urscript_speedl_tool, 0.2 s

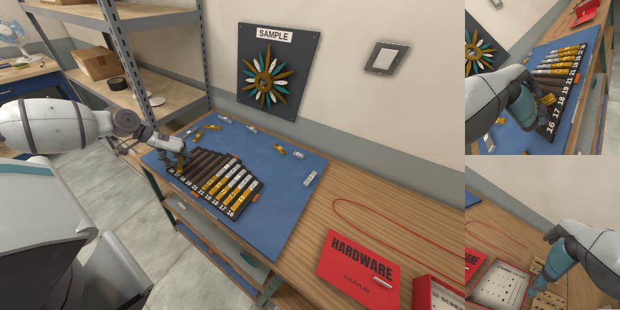R 606 299 11, 0 100 0, 63 0 78, 119, tips 21 -14 152, 30 130 154, 6 130 155. L -217 545 500, 12 99 3, -98 12 -15, 5, tips 25 -39 133, 27 -74 135, 9 -55 79. Base. Head 39 44. Camera 619, 0 70 71, 100 0 0

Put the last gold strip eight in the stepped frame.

speedl(in_tool([0.000, 0.000, 0.000, 0.00, 0.00, 0.00]), a=5) # right
rq_move(0) # right
set_thumb([0.000, 0.000, 0.000]) # right
set_index([0.000, 0.000, 0.000]) # right
set_middle([0.000, 0.000, 0.000]) # right
speedl(in_tool([0.058, -0.095, 0.012, 0.00, 0.11, 0.73]), a=5) # left
rq_move(255) # left
set_thumb([0.000, 0.000, 0.000]) # left
set_index([0.000, 0.000, 0.000]) # left
set_middle([0.000, 0.000, 0.000]) # left
set_base([0.000, 0.000, 0.00])
set_head([0.00, 0.00])
